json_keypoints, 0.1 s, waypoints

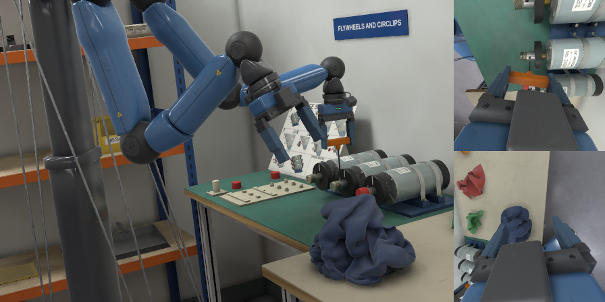R 506 -306 330, 43 -9 -90, -65 -72 -24, 94. L 573 336 208, -1 0 -100, 93 38 -1, 75. Camera 595 -1547 562, -19 97 -18, 98 17 -11
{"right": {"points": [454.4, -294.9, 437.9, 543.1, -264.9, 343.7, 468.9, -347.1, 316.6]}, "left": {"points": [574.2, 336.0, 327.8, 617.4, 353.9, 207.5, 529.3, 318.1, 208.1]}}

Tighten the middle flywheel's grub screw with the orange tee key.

{"right": {"points": [454.7, -295.3, 438.6, 542.8, -265.0, 343.9, 468.4, -347.1, 317.0]}, "left": {"points": [573.8, 336.7, 328.2, 600.4, 368.6, 207.8, 546.0, 303.0, 208.6]}}
